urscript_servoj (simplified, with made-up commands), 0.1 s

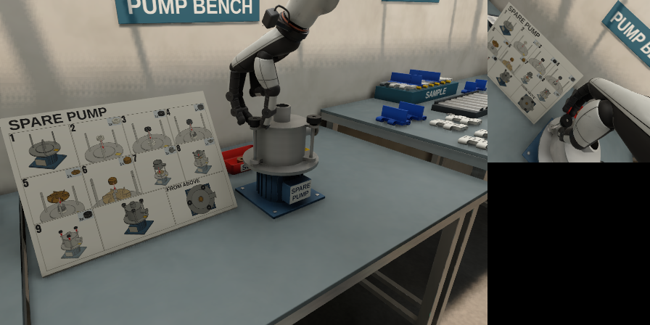R joints -18 15 109 -38 28 38, 661 168 225, -1 -1 -100, 100 -4 -1, 38, tips 21 37 177, 34 96 178, 9 96 178, -14 57 92, -30 56 84. Torso joints 542. Base. Camera 215 708 426, 61 -68 -41, -75 -66 -1
servoj([-0.3158, 0.2626, 1.8995, -0.6649, 0.4970, 0.6550])
rq_move(184)
set_thumb([0.021, 0.037, 0.177])
set_index([0.034, 0.096, 0.178])
set_middle([0.009, 0.096, 0.178])
set_ring([-0.014, 0.057, 0.092])
set_little([-0.030, 0.056, 0.084])
set_torso([0.542])
set_base([0.000, 0.000, 0.0000])

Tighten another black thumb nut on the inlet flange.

servoj([-0.3148, 0.2526, 1.8911, -0.6491, 0.5149, 0.6273])
set_ring([-0.014, 0.058, 0.093])
set_base([0.000, 0.000, 0.0002])
